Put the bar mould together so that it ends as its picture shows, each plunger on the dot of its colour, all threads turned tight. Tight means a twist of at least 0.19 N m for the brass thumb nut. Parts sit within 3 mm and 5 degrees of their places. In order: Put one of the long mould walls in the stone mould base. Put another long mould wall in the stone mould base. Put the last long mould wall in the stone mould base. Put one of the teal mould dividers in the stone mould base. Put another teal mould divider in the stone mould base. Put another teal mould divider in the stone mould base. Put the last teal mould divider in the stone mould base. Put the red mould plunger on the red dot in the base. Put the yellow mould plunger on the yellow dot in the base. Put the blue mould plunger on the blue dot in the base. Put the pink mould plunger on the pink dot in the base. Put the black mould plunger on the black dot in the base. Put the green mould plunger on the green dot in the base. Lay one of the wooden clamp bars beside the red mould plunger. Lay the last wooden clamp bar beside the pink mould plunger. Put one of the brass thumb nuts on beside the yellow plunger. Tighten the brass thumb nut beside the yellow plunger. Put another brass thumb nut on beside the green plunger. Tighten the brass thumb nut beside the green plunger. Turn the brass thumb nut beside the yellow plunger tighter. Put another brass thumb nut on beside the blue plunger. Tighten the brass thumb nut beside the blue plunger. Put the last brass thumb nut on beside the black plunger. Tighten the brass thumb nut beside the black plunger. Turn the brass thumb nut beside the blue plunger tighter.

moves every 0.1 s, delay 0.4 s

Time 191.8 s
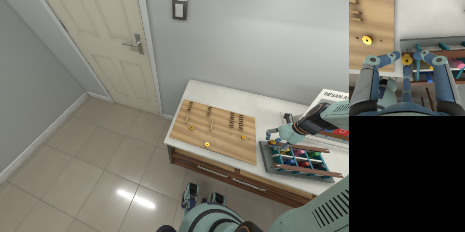C557 R630647304500600500587500451035t500475646i522513647m478512646e586524259 E519558

R500500500499441500500
R500500500499441500500
R500500500500441500500
R500500500500442500500
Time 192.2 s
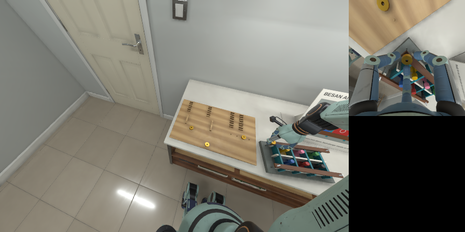C557 R630647304500600500593500536035t500475646i522513647m478512646e586524259 E519558

R500500500500440499500
R500500500500440499500
R500500500499441500500
R500500500499440500500
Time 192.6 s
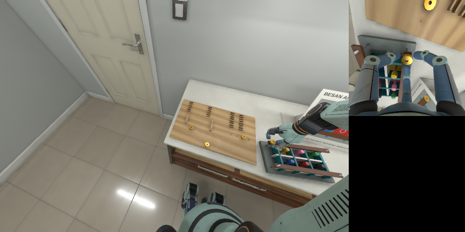C557 R630647304500600500531500595035t500475646i522513647m478512646e586524259 E519558

R500500500499441499500
R500500500500441499500
R500500500500440500500
R500500500499441500500
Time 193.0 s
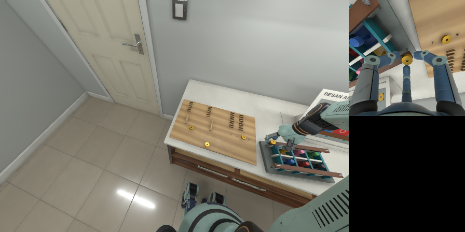C557 R630647304500600500445500584035t500475646i522513647m478512646e586524259 E519558

R500500500499440500500
R500500500500444500500
R500500500500465500500
hold
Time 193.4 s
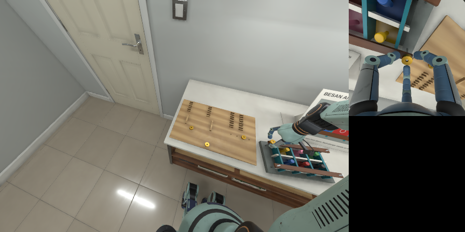C557 R630647304500600500401500511035t500475646i522513647m478512646e586524259 E519558

hold
hold
Rt500505500i496497500m504498500
hold
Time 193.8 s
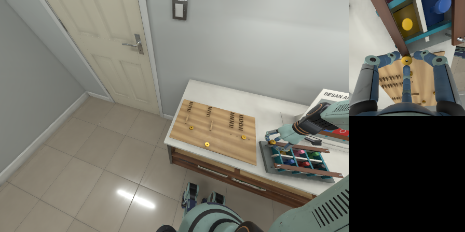C557 R630647304500600500414500449035t500475646i522513647m478512646e586524259 E519558

Rt500505500i496497500m504498500
Rt500505500i496498500m504498500
Rt500505500i496498500m504498500
Rt500501500i495498500m501500500
Rt500502499i498499499m502499499
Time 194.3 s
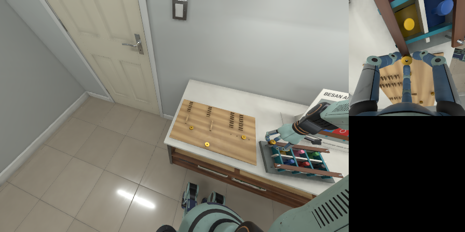C557 R630647304500600500414500449027t500479646i519511647m481510646e586524259 E519558

Rt500510495i488493493m513493493
Rt500517491i480488487m521488487
Rt500517491m521488487
R500499500500512500500m520488488
R500499500501534500500t500516492
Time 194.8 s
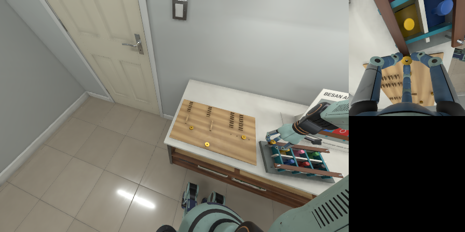C557 R630647304500600500414500449021t500482647i515509647m483510647e586524259 E519558

R500499500501550500500
R500499500500555500500t500517492i479488487m520487488
R500499500500555500500t500519490i476487484m523486485
R500499500500556500500t500521489i474485482m526484483
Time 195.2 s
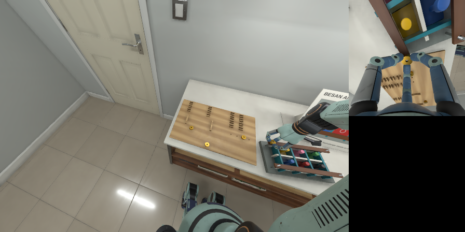C557 R630647304500600500405500470019t500483646i515508646m485509646e586524259 E519558

R500499500500555500500t500522487i473485480m527484481
R500500500501555500500
R500499500501555500500m526485482
R500499500501556501500
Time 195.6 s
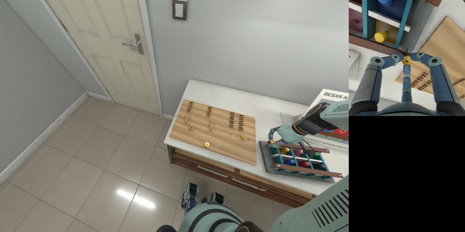C557 R630647304500600500414500550018t500483646i515508646m485509646e586524259 E519558

R500499500501556501500
R500499500500555500500
R500499500500555500500
R500499500501555500500
